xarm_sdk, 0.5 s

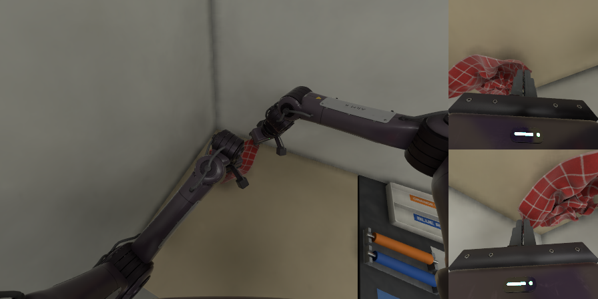R 654 -135 924, 39 17 -91, -40 92 0, 2. L 492 15 922, 19 12 -97, -48 88 2, 2. Base. Head 0 49. Camera 135 -1 1474, 66 0 -75, 0 -100 0
right.set_servo_cartesian([654.4, -135.2, 924.3, -179.9, 25.0, -156.2])
right.set_gripper_position(16)
left.set_servo_cartesian([491.5, 14.8, 922.0, 179.1, 13.1, -151.5])
left.set_gripper_position(14)
base.move(0.0, 0.0, 0.0)
head.move(0.1, 48.6)

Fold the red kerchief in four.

right.set_servo_cartesian([655.3, -135.7, 972.6, -179.9, 25.0, -156.2])
right.set_gripper_position(23)
left.set_servo_cartesian([491.0, 14.9, 970.8, 179.0, 13.1, -151.6])
left.set_gripper_position(22)
base.move(0.0, 0.1, 0.0)
